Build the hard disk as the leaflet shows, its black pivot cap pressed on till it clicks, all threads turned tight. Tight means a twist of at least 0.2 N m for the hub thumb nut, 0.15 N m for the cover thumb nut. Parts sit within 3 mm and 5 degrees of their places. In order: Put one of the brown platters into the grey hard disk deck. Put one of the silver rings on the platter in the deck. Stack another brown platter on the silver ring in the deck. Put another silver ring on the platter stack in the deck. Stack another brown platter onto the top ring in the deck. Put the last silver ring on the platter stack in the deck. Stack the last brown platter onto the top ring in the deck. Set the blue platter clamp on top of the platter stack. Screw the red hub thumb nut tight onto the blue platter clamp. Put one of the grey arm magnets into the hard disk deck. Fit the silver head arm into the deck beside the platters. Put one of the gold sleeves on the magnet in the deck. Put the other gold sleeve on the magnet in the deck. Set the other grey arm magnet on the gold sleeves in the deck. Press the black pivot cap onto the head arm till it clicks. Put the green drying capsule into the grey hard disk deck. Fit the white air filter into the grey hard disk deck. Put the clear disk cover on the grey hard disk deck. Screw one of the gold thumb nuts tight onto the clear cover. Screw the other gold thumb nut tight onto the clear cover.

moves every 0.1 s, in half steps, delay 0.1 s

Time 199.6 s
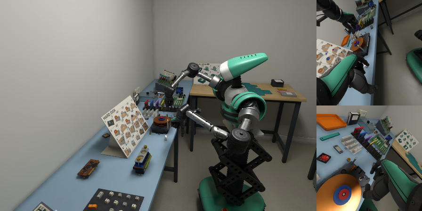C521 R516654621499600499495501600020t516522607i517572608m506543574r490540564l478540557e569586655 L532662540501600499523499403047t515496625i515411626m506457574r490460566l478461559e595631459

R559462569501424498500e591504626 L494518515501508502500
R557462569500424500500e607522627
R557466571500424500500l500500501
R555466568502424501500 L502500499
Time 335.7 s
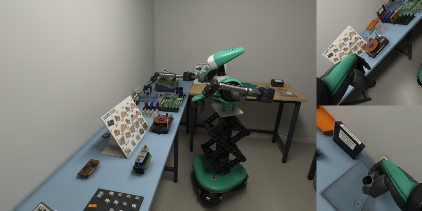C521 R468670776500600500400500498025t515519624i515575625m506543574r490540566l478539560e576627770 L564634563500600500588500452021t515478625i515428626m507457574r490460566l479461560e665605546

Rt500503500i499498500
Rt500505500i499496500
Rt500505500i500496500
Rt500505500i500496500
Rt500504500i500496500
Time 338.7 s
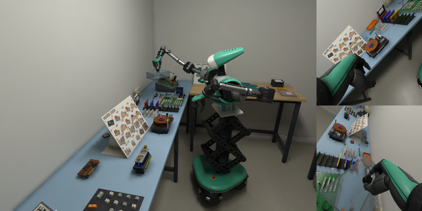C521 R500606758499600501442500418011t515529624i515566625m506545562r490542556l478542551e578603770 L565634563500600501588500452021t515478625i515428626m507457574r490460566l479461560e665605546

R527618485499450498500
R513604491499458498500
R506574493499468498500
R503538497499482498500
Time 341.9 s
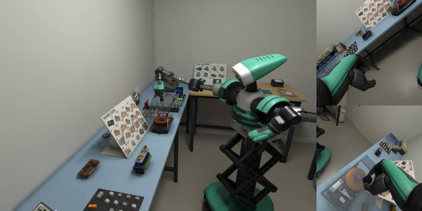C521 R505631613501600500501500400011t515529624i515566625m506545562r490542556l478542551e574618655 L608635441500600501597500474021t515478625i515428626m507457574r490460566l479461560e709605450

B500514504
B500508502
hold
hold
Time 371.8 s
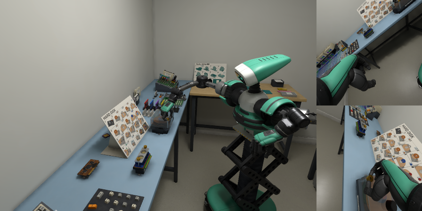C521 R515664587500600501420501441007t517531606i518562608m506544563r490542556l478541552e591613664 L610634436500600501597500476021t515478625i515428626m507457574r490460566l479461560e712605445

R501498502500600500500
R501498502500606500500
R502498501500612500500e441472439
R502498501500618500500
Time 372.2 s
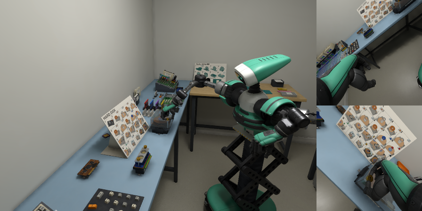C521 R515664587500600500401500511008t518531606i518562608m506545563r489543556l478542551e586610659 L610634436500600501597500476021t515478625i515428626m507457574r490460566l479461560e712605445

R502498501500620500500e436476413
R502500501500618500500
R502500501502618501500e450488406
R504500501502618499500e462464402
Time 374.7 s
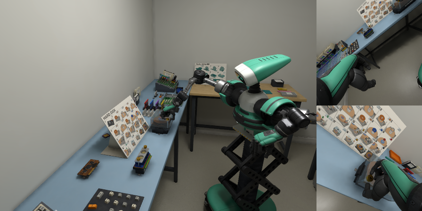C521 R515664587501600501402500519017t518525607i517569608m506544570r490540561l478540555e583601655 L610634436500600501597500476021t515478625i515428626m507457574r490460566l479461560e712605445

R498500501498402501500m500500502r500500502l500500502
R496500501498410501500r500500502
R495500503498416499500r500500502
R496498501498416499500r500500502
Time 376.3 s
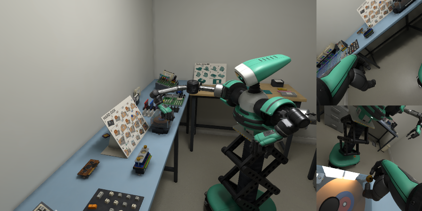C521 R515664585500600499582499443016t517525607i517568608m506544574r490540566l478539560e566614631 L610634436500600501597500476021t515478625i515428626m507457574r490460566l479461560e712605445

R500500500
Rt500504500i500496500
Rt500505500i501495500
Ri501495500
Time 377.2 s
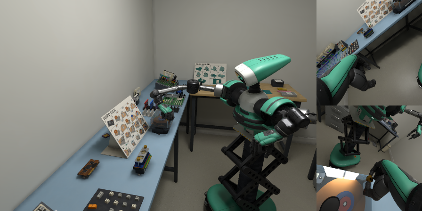C521 R515663586500600499583500444010t517528607i518562608m506544574r490540566l478539559e566613631 L610634436500600501597500476021t515478625i515428626m507457574r490460566l479461560e712605445

R499500502500516500500t500506498i501494497
R499500502502558501500t500506498i501493497m500500497r500500497
R497500503502598501500t501506498i502492497m500500497r500500497l501500498e547494591
R499498504499616502500m500500497l501500498
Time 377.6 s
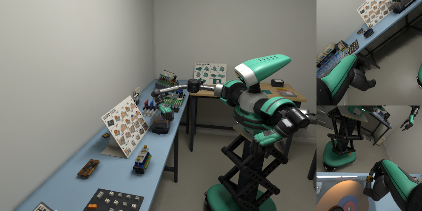C521 R515664586500600501564501423008t517530606i518562607m506544571r490540563l479539557e569613636 L610634436500600501597500476021t515478625i515428626m507457574r490460566l479461560e712605445

R499498504498620501500i501492497m500500497r500500497l500500498
R499500504498618501500m500500497r500500497l500500498
R499500504498614501500e565494569
R501498504498602501500m500500497r500501498l500501498
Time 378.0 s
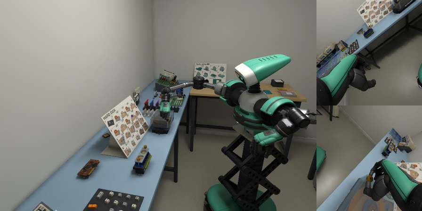C521 R514664586500600501483501401008t518531606i518562608m506544567r490540559l479540554e582613656 L610634436500600501597500476021t515478625i515428626m507457574r490460566l479461560e712605445

R501498502498592501500
R501500502500590500500
R501498502500590500500m500501498r500501499l500501499
R502498501500588500500
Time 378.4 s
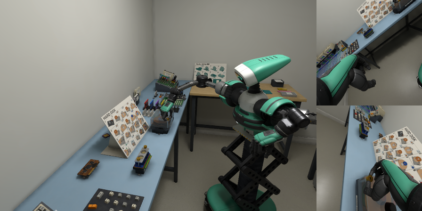C521 R514664587500600500424501435007t518531606i518563608m506544564r490540558l479541552e591612664 L610634436500600501597500476021t515478625i515428626m507457574r490460566l479461560e712605445

R504500501500594500500
R504500501500606500500r499501499l500501499
R504500501502614501500
R504498501502618501500
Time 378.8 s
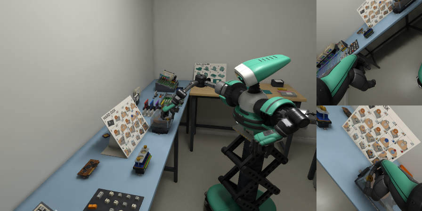C521 R515664587501600499400501502008t518531606i518563608m506545563r490542557l478542551e587610661 L610634436500600500597500476021t515478625i515428626m507457574r490460566l479461560e712605445

R502500501502620501500r500502499e432470412
R502500501502620501500e437468403
R502498501502620499500
R502500499502618499500e454484401
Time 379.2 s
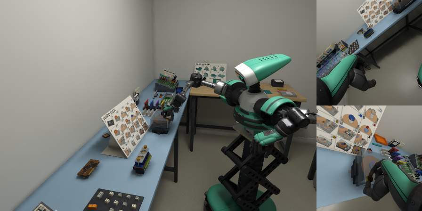C521 R515664587500600499438500578008t518531606i518562608m506545563r490543556l478542551e574604644 L610634436500600500597500476021t515478625i515428626m507457574r490460566l479461560e712605445

R502500499501618498500e468468403 Le500502500
R502500499500618500500e479468408 Le498502499
R502500501502588501500
R500498500502540501500
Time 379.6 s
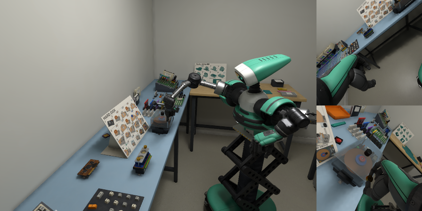C521 R515664586500600500519500598008t519530606i518562608m506545563r490543556l478542551e567599624 L610635436500600500597500476021t515478625i515428626m507457574r490460566l479461560e712605445

R502498501500510500500
hold
Rt499505498i502492496
Rt499502499i501496498
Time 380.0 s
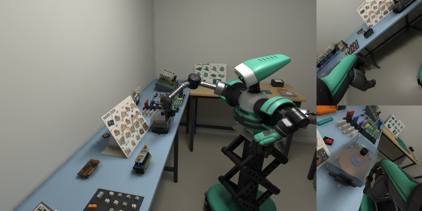C521 R515663586500600501528499596008t518530607i518562608m506545563r490543556l478542551e566600620 L610634436500600500597500476021t515478625i515428626m507457574r490460566l479461560e712605445

R500500500498496499500t499500500i499500500
R499500502498468499500t500499500i499501500e508486515
R501500502500422500500t500498500i500502500
R501498502499392502500t500497500i500502500
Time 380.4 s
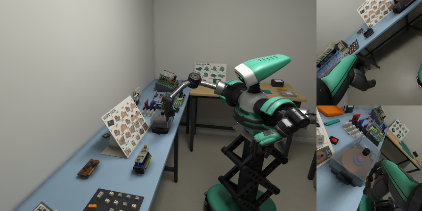C521 R515664586500600500511500599010t518530607i518563609m506545563r490543556l478542551e566599622 L610635436500600501597500476021t515478625i515428626m507457574r490460566l479461560e712605445

R501498502499384502500t500496500i500503500e534480576
R499498502500382500500t499496500i499505500m500499505r500499502l500500502
R500500500500382500500t499498500i499504499m500498507r500498506l501498505
R500500500498382499500m500498508r500498504l501496505
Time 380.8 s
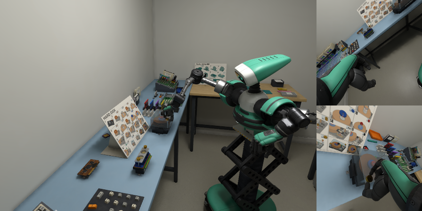C521 R515663587500600500432500573016t518525607i517568609m506544565r490543557l478542552e573595637 L610634436500600501597500476021t515478625i515428626m507457574r490460566l479461560e712605445

R500500500498382499500m500500506r500498506l501498505
R498498501499386502500m500501504r500499505l500500503
R498498501499392502500l500500503
R498498501498400499500
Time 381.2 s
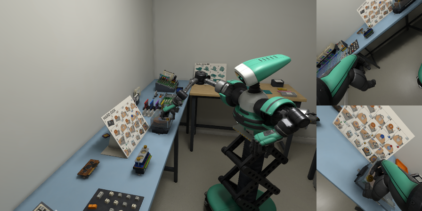C521 R515664587500600501400500496016t517525607i517569608m506544573r490540564l478540558e585603657 L610634436500600501597500476021t515478625i515428626m507457574r490460566l479461560e712605445

R498500501498408499500m500500501r500500501
R497500503498414499500r500500501
R495500503498416499500
R496500501498414499500
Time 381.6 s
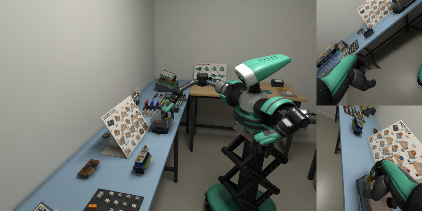C521 R515664587500600501425501434016t517525607i517569608m506544574r490540566l478539559e591608663 L610634436500600501597500476021t515478625i515428626m507457574r490460566l479461560e712605445

R496500499498412499500e472522481 Le502500501
R498500499500402500500
R500502500500390500500
R499500498498382499500
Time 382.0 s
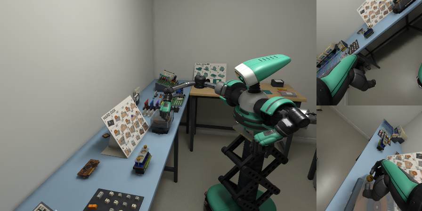C521 R515664587500600501484501401016t517525607i517569608m506544574r490540566l478539559e585612659 L610634436500600500597500476021t515478625i515428626m507457574r490460566l479461560e712605445

R501500498500380500500
R501500498500380500500
R502500499501384498500e440496389
R502500499502420499500
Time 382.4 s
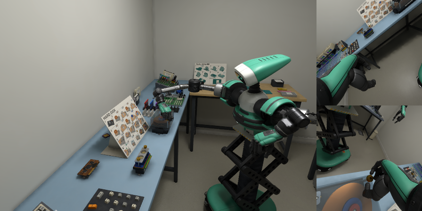C521 R515664586500600498566499425016t517525607i517569608m506544574r490540566l478539559e571614642 L610634436500600500597500476021t515478625i515428626m507457574r490460566l479461560e712605445

hold
R501498502502494501500
hold
Rt500502500i500498500
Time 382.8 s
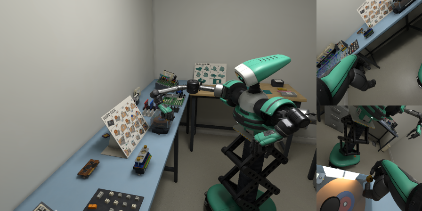C521 R515663586500600499582499443016t517525607i517569608m506544574r490540566l478539559e567613632 L610634436500600500597500476021t515478625i515428626m507457574r490460566l479461560e712605445

Rt500505500i501495500
hold
Ri501495500
Ri500495500
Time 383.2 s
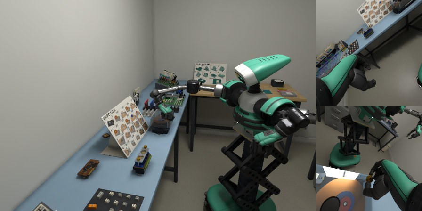C521 R515663586500600499582500443010t517529607i518565608m506544574r490540566l478539559e567613632 L610634436500600501597500476021t515478625i515428626m507457574r490460566l479461560e712605445

Rt500497499i500495500
Rt500499499i500499499
Rt500502498i500497498m500500498r500500498l501500499
Rt500506498i501495497m500500497r500500497l501500497
Ri501494497m500500497
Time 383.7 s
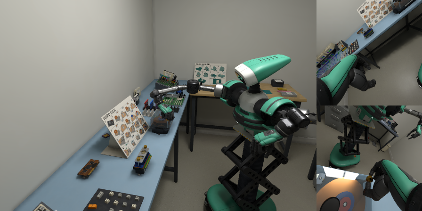C521 R515663586500600499582500443010t517528606i518562608m506544574r490540566l479539559e567613632 L610634436500600501597500476021t515478625i515428626m507457574r490460566l479461560e712605445

R499500502500502500500t501506498i502492497m500500497r500500497
R499500502502538501500m500500497r500500497l501501498
R498500501502586501500i501492497m500500497l501501498e539498580
R499500504500612500500m500500497r500500497l500501498
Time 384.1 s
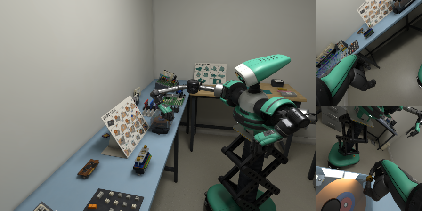C521 R515663586500600500576500435008t518530606i519562608m507544570r490540562l479539556e568613634 L610634436500600501597500476021t515478625i515428626m507457574r490460566l479461560e712605445

R499500504498618499500m500500497l500500498e567494600
R499500504498618501500m500500497r500501497l500500498
R499500504499616502500
R501500504499608502500m500500497r500501498l500501498
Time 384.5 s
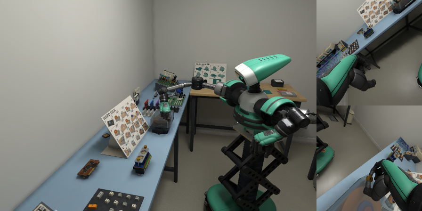C521 R514663586500600501502501400007t518531606i518562608m507544566r490540559l479540553e581612654 L610634436500600501597500476021t515478625i515428626m507457574r490460566l479461560e712605445

R501500502498596501500e545492540
R501500502498590501500
R501500502498588499500m500501499r499501499l500501499
R502500501500588500500
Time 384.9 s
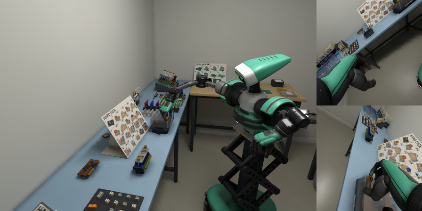C521 R514664586500600500435500424007t518531606i518562608m507544563r490541557l479541551e590611663 L610634436500600501597500476021t515478625i515428626m507457574r490460566l479461560e712605445

R504500501502592501500
R504500501500600500500
R502500501500606500500
R502500501502612501500
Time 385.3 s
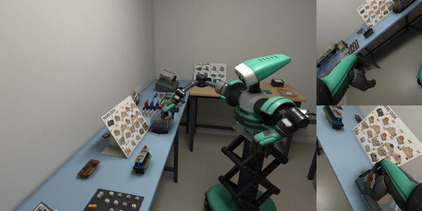C521 R515664587501600500401501483008t518531606i518563608m507545562r490542556l478542551e588610661 L610634436500600501597500476021t515478625i515428626m507457574r490460566l479461560e712605445

R502500501502618501500
R502500501502620501500e434474410
R502500501502620499500
R502500501502620499500e450478400
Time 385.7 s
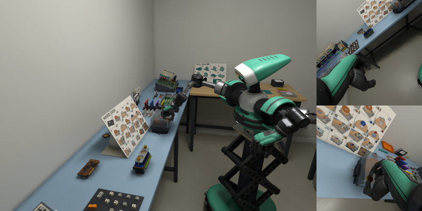C521 R515664587500600499422500563008t518531606i518562608m507545562r490542556l478542551e575606646 L610634436500600500597500476021t515478625i515428626m507457574r490460566l479461560e712605445

R502502501501618498500e462466402
R502502501501618498500e473464405 Le500500500
R502500501502608501500e479484423
R500500500502566501500t498505498r500501499
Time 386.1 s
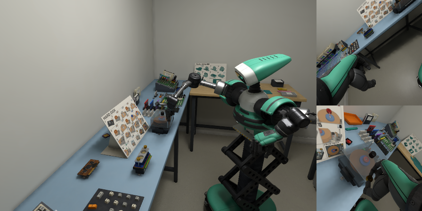C521 R515664586500600500499500600008t519531606i518562608m507545562r490542556l478542551e567600626 L610634436500600500597500476021t515478625i515428626m507457574r490460566l479461560e712605445

hold
hold
Ri502491495
R502500501t499504498i501494497
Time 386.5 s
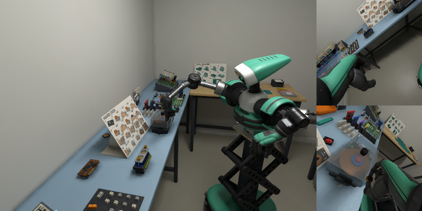C521 R515663586500600500528500596008t518530606i518562608m507545562r490543556l478542551e566600620 L610634436500600500597500476021t515478625i515428626m507457574r490460566l479461560e712605445

Rt500501499i500498499
R502500501500486500500t500499500i500501500
R501500502500446500500t500498500i500502500
R501500502498404499500t500497500i500502500e524472555
R501498502498386501500t499497500i499503500
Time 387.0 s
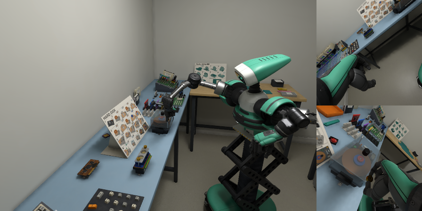C521 R515664586500600501511499599010t518529607i518563608m507545562r490543556l478542551e566599623 L610634436500600501597500476021t515478625i515428626m507457574r490460566l479461560e712605445

R501498502499382502500t499495501i499505500m500499502r500499502l500499501
R499498502500382500500t499498500m500499506r500499504l500499504e546498592
R498500499500382500500r500498507l501498506e551522598
R499498498498382499500i500501499m500500506l500500504
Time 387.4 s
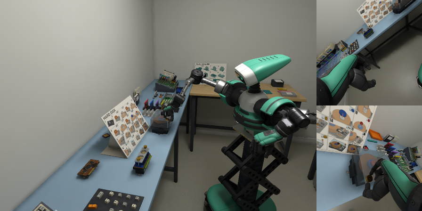C521 R515664587500600500432500573016t517525607i517568608m507544565r490542557l478541552e575596640 L610634436500600501597500476021t515478625i515428626m507457574r490460566l479461560e712605445

R500498500498384499500m500500506r500500503l500500502
R498498501499388502500m500500505r500500502l500500502
R497498503498394501500r500500502
R498498501498404501500m500500502r500500502e536526535
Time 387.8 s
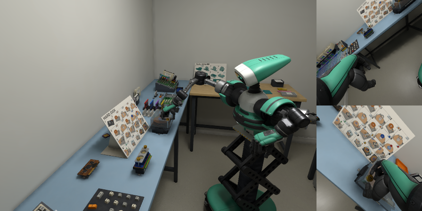C521 R515664587501600501400501496016t517525606i517569607m507544573r490541563l478540556e586604659 L610634436500600501597500476021t515478625i515428626m507457574r490460566l479461560e712605445

R496498501498412501500r500500502l501500501
R496500501498416499500
R496502501498416499500l500500501
R496500501498414499500l500499501e479520486 Le498500499
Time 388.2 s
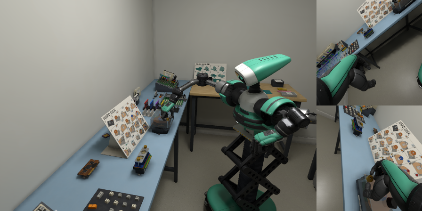C521 R515664587500600501425501434016t517525606i517569607m507544574r490541565l479540558e591609663 L610634436500600501597500476021t515478625i515428626m507457574r490460566l479461560e712605445

R498500501500408500500e466530474
R500500500500394500500
R501500498500384500500
R499500498498382499500
